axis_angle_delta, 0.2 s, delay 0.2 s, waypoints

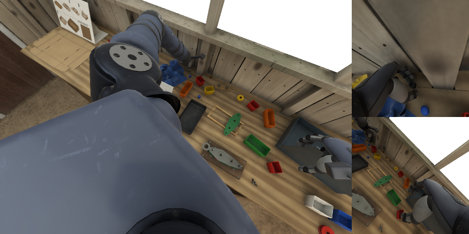R 440 -80 1183, -1 0 -100, 77 63 0, 60, tips 15 9 124, 24 84 125, 6 85 126, -10 40 65, -22 38 59. L 494 632 867, 12 -7 -99, -51 -86 0, 30, tips 15 -24 124, 24 -69 125, 6 -69 125, -10 -40 66, -21 -39 60. Base. Head 62 66. Camera 78 53 1587, 19 36 -91, 88 -47 0

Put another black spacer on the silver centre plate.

right position: 0.0 0.0 0.0; rotation: -0.18 -0.98 -0.11 0.3; gripper: 6.1; thumb: 0.0 0.0 0.0; index: 0.0 0.0 0.0; middle: 0.0 0.0 0.0; ring: 0.0 0.0 0.0; little: 0.0 0.0 0.0
left position: 0.0 0.0 0.0; rotation: 0.09 0.58 0.81 0.6; gripper: 1.8; thumb: 0.0 -0.7 0.0; index: 0.0 0.6 0.0; middle: 0.0 0.8 0.0; ring: 0.0 0.0 -0.1; little: 0.0 0.0 0.0
head: -0.2 -0.1
